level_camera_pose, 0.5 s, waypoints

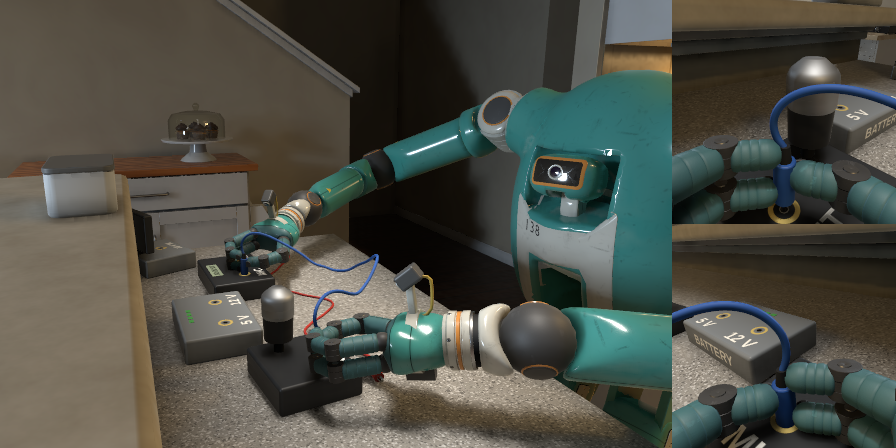R -152 287 869, -38 20 -90, -92 3 40, 4, tips 0 -11 130, 12 8 132, -12 12 131. L -25 277 567, -95 15 29, 30 4 95, 4, tips 0 12 129, 12 -9 131, -12 -10 131. Base. Camera 1250, 0 24 97, 100 0 0
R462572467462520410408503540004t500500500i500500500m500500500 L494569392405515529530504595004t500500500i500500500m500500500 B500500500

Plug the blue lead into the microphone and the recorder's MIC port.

R462572467462520410408503540000t500518487i500484489m500485491 L494574392406515529530504595000t500482488i500514491m500516490
